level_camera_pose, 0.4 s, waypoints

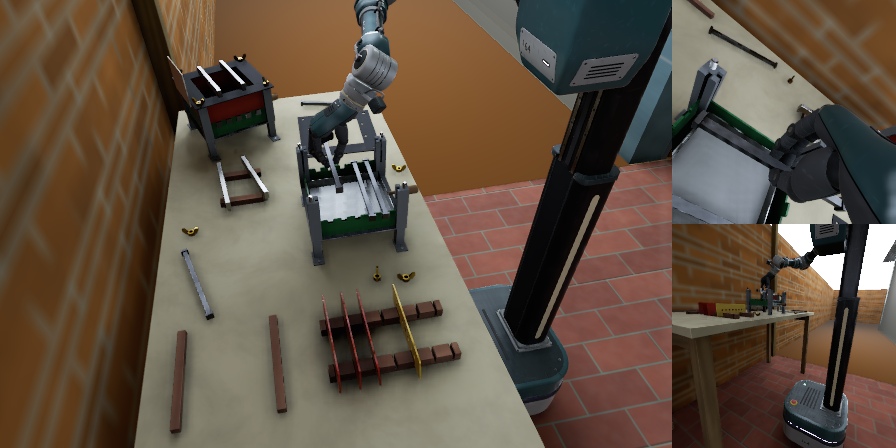R -40 624 881, 1 100 -1, -98 0 -18, 5, tips 15 36 124, 24 56 125, 7 56 125, -10 43 56, -22 41 51. Base. Camera 1594, -3 68 73, 100 4 0
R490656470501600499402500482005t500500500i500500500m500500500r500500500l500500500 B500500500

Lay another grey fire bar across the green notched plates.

R500665465501600499402501481000t503521492i498490496m499491495l501500501
